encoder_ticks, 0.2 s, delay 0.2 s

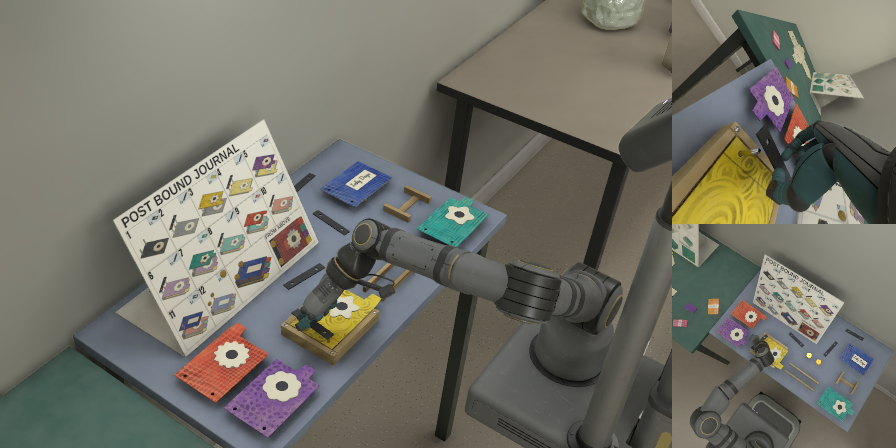R joints -88 53 -80 107 99 62 -113, 468 285 55, 31 -5 -95, 18 98 1, 7, tips 14 25 91, 15 51 92, 6 38 53. Torso joints 457. Base. Camera -220 1197 1264, 44 -63 -64, -80 -60 4
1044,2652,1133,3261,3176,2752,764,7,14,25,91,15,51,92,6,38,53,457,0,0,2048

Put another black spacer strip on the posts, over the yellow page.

1102,2635,1162,3238,3162,2825,657,0,14,31,88,16,45,89,6,38,53,457,0,0,2048
